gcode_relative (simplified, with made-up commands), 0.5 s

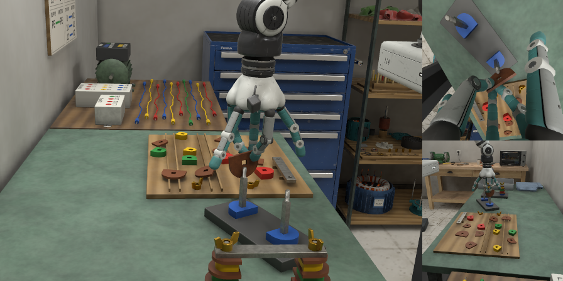R 504 173 138, 0 0 -100, 40 -92 0, 3, tips 0 -8 146, 98 -32 141, 6 8 147, -6 8 147, -91 -30 144. Base. Camera 671 1071 451, -9 -95 -31, -100 9 4

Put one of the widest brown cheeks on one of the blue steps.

G91 G1 X1.5 Y-2.2 Z6.4 A0.0 B0.0 C0.0 S0.0
M100 (ring) 0.9 -0.1 -0.3
